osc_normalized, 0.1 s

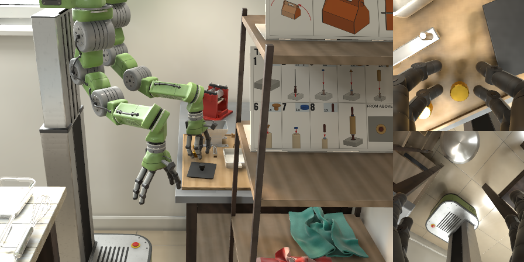R 315 -493 87, 0 0 -100, -76 -65 0, 126, tips 18 -74 147, 18 74 147, -18 74 147, -18 -74 147. L 457 -96 31, 12 -7 -99, -49 -87 0, 42, tips 18 29 146, 18 -29 147, -18 -29 147, -18 29 147. Base. Camera 429 -1801 869, 1 92 -40, 100 0 2

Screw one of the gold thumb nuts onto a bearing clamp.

[0.000, 0.000, 0.000, 0.000, 0.000, 0.000, -1.00, 0.000, 0.000, 0.000, 0.000, 0.000, 0.000, 0.000, 0.000, 0.000, 0.000, 0.000, 0.000, -0.003, -0.005, 0.007, 0.000, 0.000, 0.000, 0.54, 0.000, -0.035, 0.000, 0.000, 0.038, 0.000, 0.000, 0.035, 0.000, 0.000, -0.035, 0.000, 0.000, 0.000, 0.000]
